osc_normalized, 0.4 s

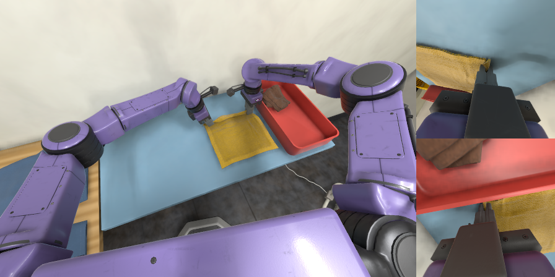R 592 -285 796, -5 -10 -99, -98 -18 7, 4. L 555 -95 799, 1 -41 -91, 99 15 -6, 5. Base. Head -10 58. Camera 116 -11 1380, 52 -9 -85, -17 -99 0

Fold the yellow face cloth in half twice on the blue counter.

[-0.027, -0.006, 0.038, 0.004, -0.011, 0.001, 0.93, -0.025, -0.008, 0.032, -0.006, -0.008, 0.002, 1.00, 0.000, 0.000, 0.000, 0.000, 0.000]
